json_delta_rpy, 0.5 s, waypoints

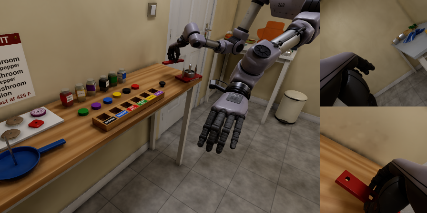R 454 -409 986, 1 0 -100, 22 -98 0, 25, tips 16 27 124, 22 66 125, 5 66 125, -12 66 122, -31 61 110. L 807 375 1060, 40 27 -88, -76 -44 -48, 96, tips 15 12 123, 26 -105 124, 5 -106 125, -16 -106 122, -40 -102 103. Base. Camera 1117 652 1383, -42 -75 -51, -89 45 8

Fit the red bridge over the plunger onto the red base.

{"right": {"position": {"x": -107.8, "y": 27.6, "z": 5.8}, "rotation": {"roll": 0.4, "pitch": 0.6, "yaw": 1.9}, "grip": 0.10, "thumb": {"thumb_x": 0.0, "thumb_y": 19.0, "thumb_z": -5.0}, "index": {"index_x": -1.0, "index_y": -10.7, "index_z": -2.9}, "middle": {"middle_x": 0.0, "middle_y": -6.5, "middle_z": -2.1}, "ring": {"ring_x": 0.1, "ring_y": -3.1, "ring_z": -0.8}, "little": {"little_x": -0.4, "little_y": -0.1, "little_z": 0.0}}, "left": {"position": {"x": 0.2, "y": 0.1, "z": 0.1}, "rotation": {"roll": 0.0, "pitch": -0.1, "yaw": 0.0}}, "base": {"forward": 0.2, "left": 0.0, "turn_left": 0.0}}
